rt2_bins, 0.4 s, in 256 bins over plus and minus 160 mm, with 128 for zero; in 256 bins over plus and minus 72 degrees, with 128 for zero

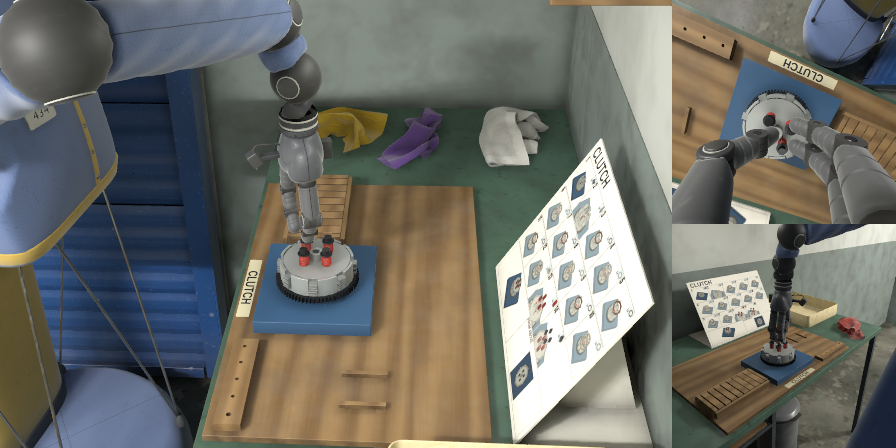R 637 -97 945, 0 0 -100, -50 87 0, 12, tips 0 -18 177, 15 16 178, -15 17 178. Base. Camera 1049 -1318 1805, -23 80 -56, 96 26 -3

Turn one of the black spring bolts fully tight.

0 131 122 128 128 129 200 234 128 128 128 128 128 128 128 128 128 128 128 128
